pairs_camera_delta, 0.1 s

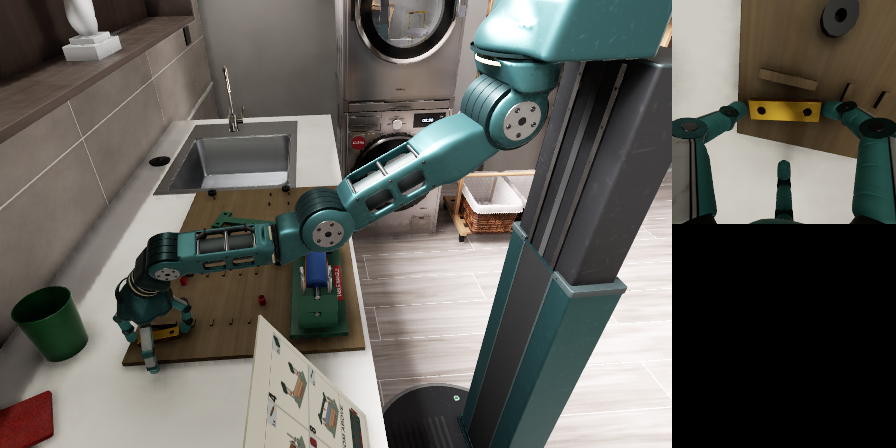R -357 236 811, -5 84 54, 97 17 -18, 100, tips 0 -57 153, 50 29 152, -52 30 152. Base. Camera 672, -2 -83 -56

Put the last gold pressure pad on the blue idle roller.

position x=+0 y=+0 z=+0 grip=-20 thumb thumb_x=+0 thumb_y=+7 thumb_z=+0 index index_x=-10 index_y=-6 index_z=+0 middle middle_x=+0 middle_y=+0 middle_z=+0 | base forward=+0 left=+0 turn_left=+0.0
